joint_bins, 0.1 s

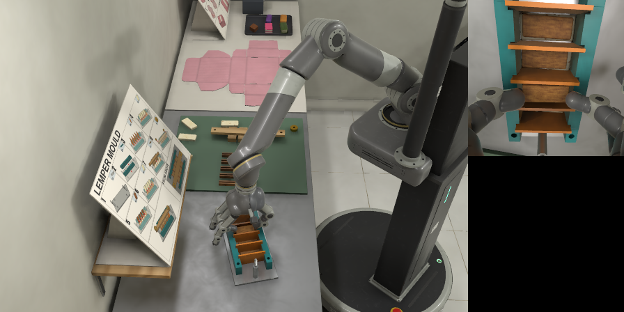R joints -57 47 27 91 -42 55 25, 210 591 58, 1 2 -100, 57 82 2, 47, tips 0 -37 160, 30 94 176, 0 34 163, -30 94 176. Torso joints 709. Base. Camera -471 1307 1269, 52 -52 -68, -72 -70 -2

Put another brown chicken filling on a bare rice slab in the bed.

128 127 128 129 128 128 128 54 128 126 129 128 128 128 128 131 129 128 128 128 128 128 128 128
